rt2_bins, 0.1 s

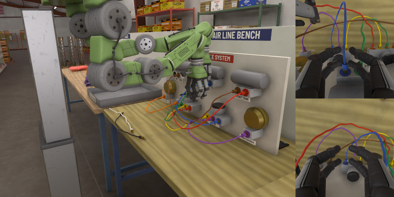R 522 -90 1056, 3 0 -100, -10 100 0, 18, tips 19 -17 147, 18 17 147, -18 17 147, -18 -17 147. L 628 9 1099, -5 0 -100, 7 100 0, 17, tips 18 17 146, 18 -16 146, -18 -16 146, -18 16 146. Base. Camera -137 -919 1360, 42 86 -28, 89 -44 -4

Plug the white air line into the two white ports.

0 120 133 125 128 129 123 220 128 128 128 128 128 128 128 128 128 128 128 128 122 141 133 128 128 134 216 128 127 128 128 128 128 128 128 128 128 128 128 128 128 128
